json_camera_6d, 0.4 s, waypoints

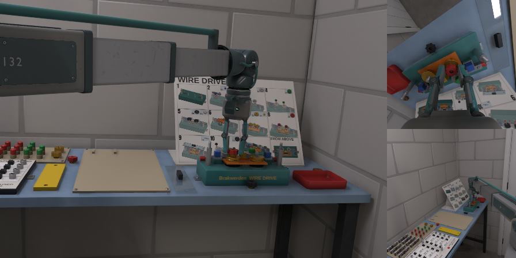R 109 51 1074, -7 98 19, -96 -11 24, 29. Base. Camera 331, 6 -98 -19
{"arm": {"position": [0.109, 0.051, 1.074], "rotation": [-0.261, 0.163, -0.952, -0.963, -0.111, 0.245], "gripper": 0.029}, "base": [0.000, 0.000, 0.000]}

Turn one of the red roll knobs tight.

{"arm": {"position": [0.109, 0.051, 1.074], "rotation": [0.660, 0.182, -0.729, -0.749, 0.075, -0.658], "gripper": 0.029}, "base": [0.000, 0.000, 0.000]}
